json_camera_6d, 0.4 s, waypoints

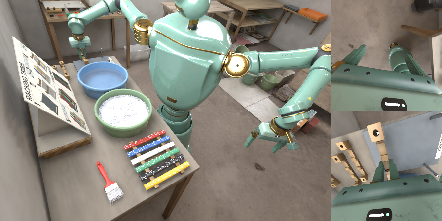R -528 -343 1153, -13 70 70, 84 -30 46, 15. L 401 154 763, -15 70 70, -98 -19 -3, 110. Base. Camera 1520, 15 -69 -70
{"right": {"position": [-0.528, -0.343, 1.153], "rotation": [-0.532, -0.648, 0.545, 0.836, -0.300, 0.459], "gripper": 0.015}, "left": {"position": [0.401, 0.154, 0.763], "rotation": [-0.113, 0.691, -0.714, -0.982, -0.188, -0.027], "gripper": 0.110}, "base": [0.000, 0.000, 0.000]}

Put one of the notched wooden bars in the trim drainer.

{"right": {"position": [-0.537, -0.308, 1.190], "rotation": [-0.531, -0.650, 0.544, 0.836, -0.299, 0.460], "gripper": 0.000}, "left": {"position": [0.401, 0.153, 0.762], "rotation": [-0.113, 0.691, -0.714, -0.982, -0.188, -0.027], "gripper": 0.110}, "base": [0.000, 0.000, 0.000]}
